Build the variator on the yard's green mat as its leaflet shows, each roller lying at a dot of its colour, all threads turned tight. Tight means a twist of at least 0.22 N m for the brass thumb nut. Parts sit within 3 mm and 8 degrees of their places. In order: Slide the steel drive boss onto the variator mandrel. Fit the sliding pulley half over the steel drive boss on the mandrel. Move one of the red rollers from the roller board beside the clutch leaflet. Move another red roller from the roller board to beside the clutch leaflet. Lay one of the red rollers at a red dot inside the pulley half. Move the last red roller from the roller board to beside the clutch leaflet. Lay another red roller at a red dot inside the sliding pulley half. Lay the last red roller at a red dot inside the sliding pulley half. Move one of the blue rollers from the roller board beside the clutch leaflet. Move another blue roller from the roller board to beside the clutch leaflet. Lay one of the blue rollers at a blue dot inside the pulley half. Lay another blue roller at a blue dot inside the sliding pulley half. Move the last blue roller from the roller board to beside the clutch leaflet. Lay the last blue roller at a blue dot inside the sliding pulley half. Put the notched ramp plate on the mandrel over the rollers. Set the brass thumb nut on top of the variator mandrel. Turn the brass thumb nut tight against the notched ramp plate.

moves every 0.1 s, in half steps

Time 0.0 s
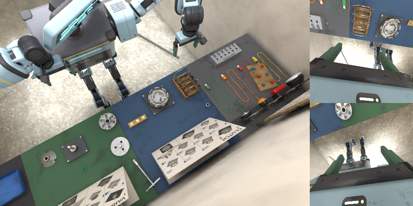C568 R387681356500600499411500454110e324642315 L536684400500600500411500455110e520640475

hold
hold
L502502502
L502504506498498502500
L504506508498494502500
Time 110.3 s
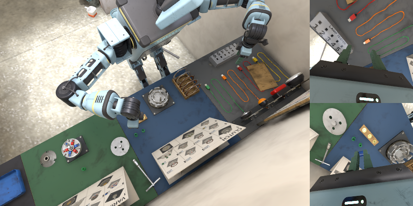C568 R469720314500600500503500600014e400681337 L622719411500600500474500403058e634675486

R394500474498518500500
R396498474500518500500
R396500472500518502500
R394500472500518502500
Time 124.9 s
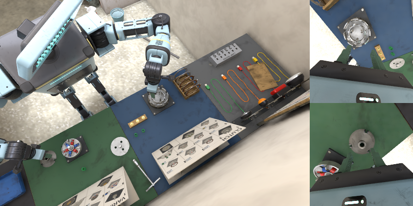C568 R344749276500600500401500512054e268685282 L497719358500600500479500402058e506676433

R494512490
R490522482
R490526484
R494528492
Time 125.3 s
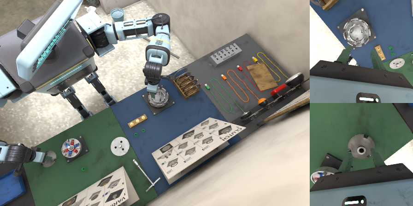C568 R343753273500600500401500512054e268685282 L497719358500600500479500402058e506676433

R498528498
R500526500
R500516500
hold
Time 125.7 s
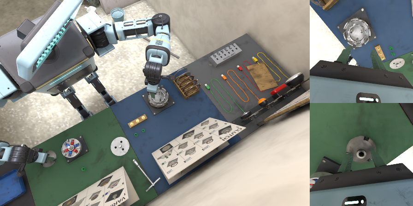C568 R343758273500600500401500512054e268687282 L497719358500600500479500402058e506676433

hold
R500500500498500500460
R500500500500500500460
R500500500500500500460
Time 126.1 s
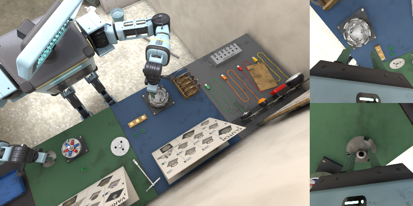C568 R343758273500600500401500512031e268687282 L497719358500600500479500402058e506676433

R500500500500500500461
R500500500
hold
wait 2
R500476500
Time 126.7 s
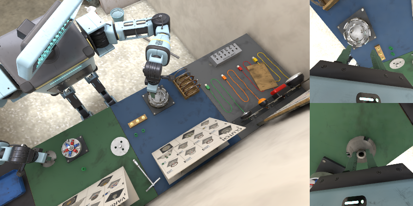C568 R343758273500600500401500512027e268687282 L497719358500600500479500402058e506676433

R500448500
R504424500
R510406504
R516398508500502500500
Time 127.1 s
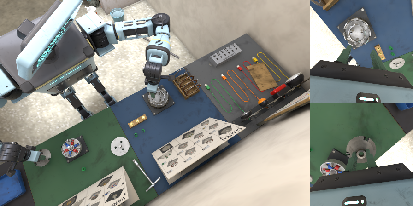C568 R344740273500600499401500512027e267684283 L497719358500600500479500402058e506676433

R524400510500500498500
R536406512502496500500e534486468
R546418518502490500500
R562452530500480500500
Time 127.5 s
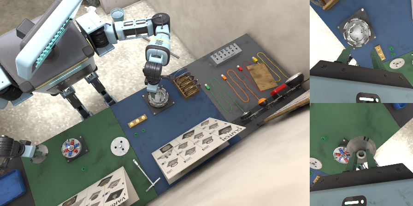C568 R351722276500600500400500508027e275681277 L497719358500600500479500402058e506675433

R572496540500474500500
R562536534500482500500
R542562524
R524556516
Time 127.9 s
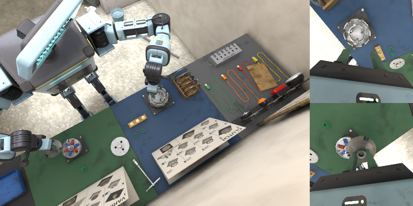C568 R363728283500600500400500496027e289685269 L497719358500600500479500402058e506675433

R514538510500500500500
R508518504
hold
hold
hold
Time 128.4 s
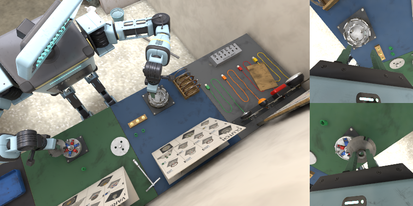C568 R365733284500600500400500496027e291688268 L497719358500600500479500402058e506675433

hold
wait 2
R520502504e522498490
R540504506500502500500
R556506508500504500500
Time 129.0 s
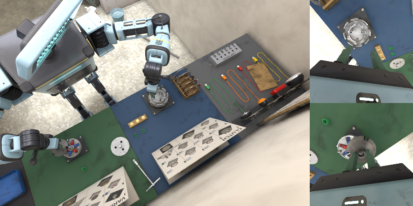C568 R369733285500600500400500496027e296688266 L497719358500600500479500402058e506676433

R558508508
R542518506500502500500
R520526504
R506524502
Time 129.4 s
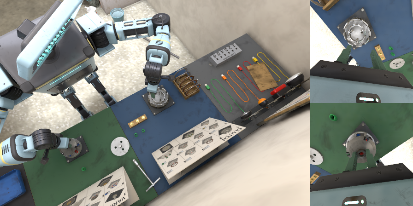C568 R379737286500600500400500498027e306691263 L497719358500600500479500402058e506675433

R502518500
R500514500
R500514500
R500514500
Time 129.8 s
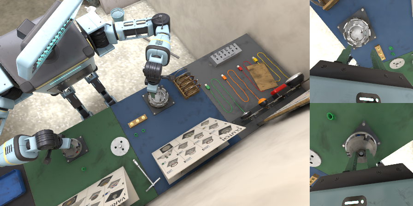C568 R379741286500600500400500498027e306693264 L497719358500600500479500402058e506675433

R500514500500498500500
R500512502500494500500
R498510502500494500516
R498506500500496500500
